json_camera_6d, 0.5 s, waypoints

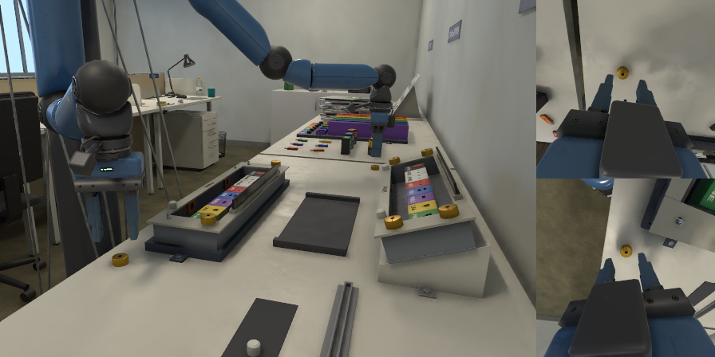R -240 83 648, -1 96 28, 98 -3 17, 44. L 335 -84 1268, -1 96 27, -27 26 -93, 44. Base. Camera 1118, 2 -96 -27
{"right": {"position": [-0.240, 0.083, 0.648], "rotation": [-0.174, -0.274, 0.946, 0.985, -0.034, 0.172], "gripper": 0.044}, "left": {"position": [0.335, -0.084, 1.268], "rotation": [0.964, 0.085, -0.254, -0.267, 0.257, -0.929], "gripper": 0.044}, "base": [0.000, 0.000, 0.000]}

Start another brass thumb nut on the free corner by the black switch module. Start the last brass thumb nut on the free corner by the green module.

{"right": {"position": [-0.240, 0.109, 0.656], "rotation": [-0.175, -0.271, 0.947, 0.985, -0.033, 0.172], "gripper": 0.044}, "left": {"position": [0.336, -0.058, 1.278], "rotation": [0.965, 0.084, -0.249, -0.263, 0.255, -0.931], "gripper": 0.044}, "base": [0.000, 0.001, 0.001]}
